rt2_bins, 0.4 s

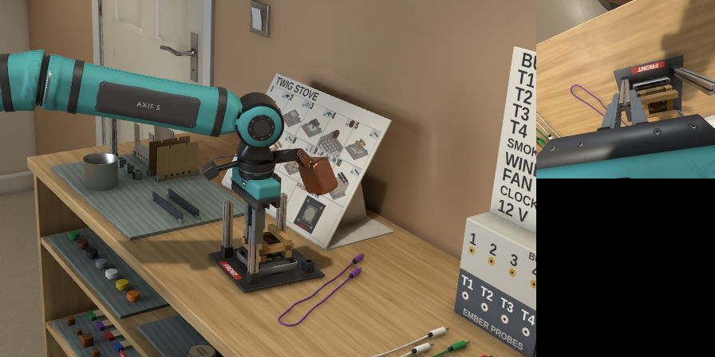R 486 -394 109, 1 0 -100, 43 90 0, 16. Base. Camera -669 -1296 795, 74 56 -36, 62 -79 4

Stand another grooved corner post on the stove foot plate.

0 128 128 128 128 128 128 189 128 128 128
